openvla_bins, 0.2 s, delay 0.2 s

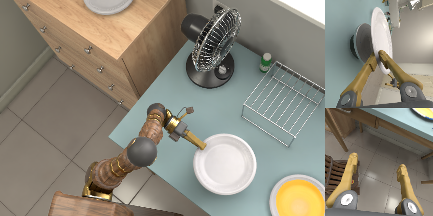R 89 662 1448, 43 -50 75, 89 39 -25, 100. L 146 141 1515, 81 59 1, 13 -16 -98, 0. Camera 1611, -12 -35 -93

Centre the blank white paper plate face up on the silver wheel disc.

128 128 128 128 128 128 255 130 134 142 130 127 128 1
